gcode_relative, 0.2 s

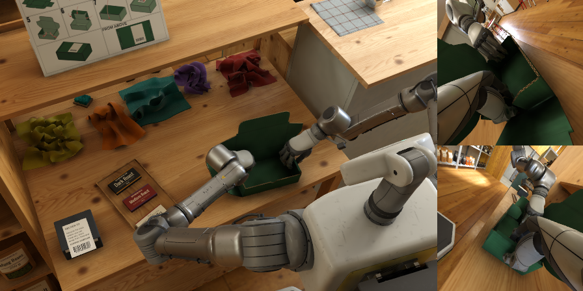R 523 -100 42, -1 12 -99, -6 99 12, 6, tips 17 39 133, 25 61 134, 7 63 132, -11 65 130. L 554 93 19, 25 4 -97, -18 98 0, 0, tips 17 -41 134, 24 -56 133, 6 -55 132, -12 -54 130. Base. Camera -278 500 1433, 55 -21 -81, -29 -95 5

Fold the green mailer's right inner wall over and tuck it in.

T1 G91 G1 X-1.0 Y2.3 Z-1.5 A-5.7 B-0.1 C0.3 S0.0
T1 M100 (thumb) 0.5 -2.3 0.8
T1 M100 (index) 0.6 1.5 -0.1
